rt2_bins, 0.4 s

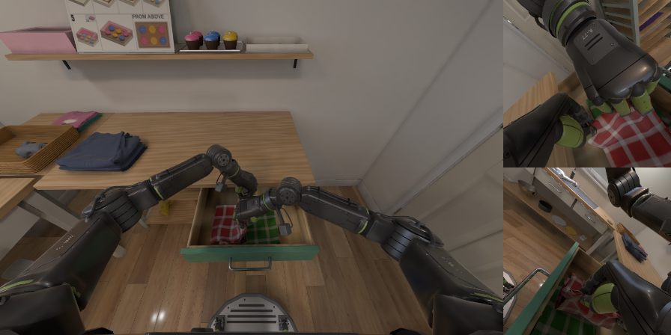R 370 27 869, 0 15 -99, -1 99 15, 0, tips 12 39 125, 21 51 126, 5 53 126, -13 47 121, -27 49 109. L 480 29 870, 0 15 -99, -1 99 15, 0, tips 19 -39 124, 22 -54 126, 5 -49 126, -12 -47 121, -27 -49 109. Base. Head 0 46. Camera 105 0 1432, 70 0 -72, 0 -100 0

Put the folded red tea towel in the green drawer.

0 128 115 117 134 128 128 255 128 128 128 128 128 128 128 128 128 128 128 128 128 128 128 129 115 118 135 127 129 255 128 128 128 128 128 128 128 128 128 128 128 128 128 128 128 128 128 128 128 128
